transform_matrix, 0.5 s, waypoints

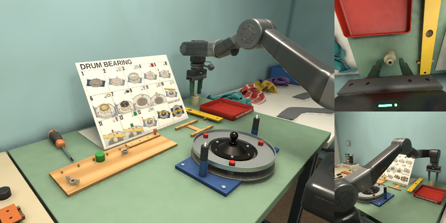R 790 -199 915, 0 0 -100, 0 100 0, 50. Base. Camera 76 754 1239, 65 -68 -34, -72 -70 2
matrix: -1.000 -0.004 -0.001 0.790 -0.004 1.000 -0.001 -0.199 0.001 -0.001 -1.000 0.915; gripper: 0.050
base: 0.000 0.000 0.000

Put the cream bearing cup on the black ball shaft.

matrix: -1.000 -0.004 -0.004 0.789 -0.004 1.000 0.000 -0.199 0.004 0.000 -1.000 0.886; gripper: 0.015
